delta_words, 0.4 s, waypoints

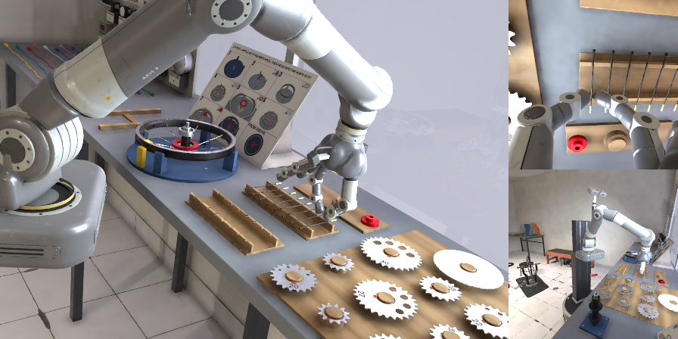R 232 491 1044, -7 99 9, -59 -12 80, 6, tips 0 -16 176, 30 124 157, 0 13 178, -30 124 157. Base. Camera 552, 6 38 92, 99 -15 0

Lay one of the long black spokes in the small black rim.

R left 1 down 29 tipaway 0 open 1t500500500i500501499m500500500r500501499 B500500500
